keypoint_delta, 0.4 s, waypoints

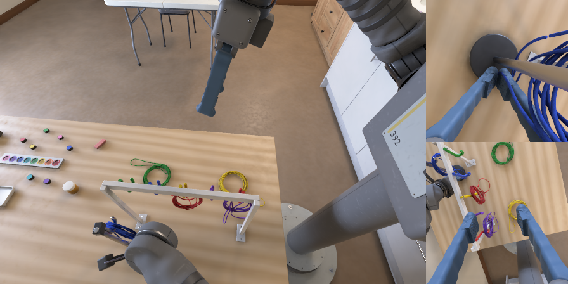R -2 249 290, -27 96 -3, 23 9 97, 60. L -200 667 92, -33 93 14, -12 -19 97, 0. Camera 707, 0 81 59, 100 0 0

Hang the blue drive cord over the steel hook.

L539495495471485509469487510
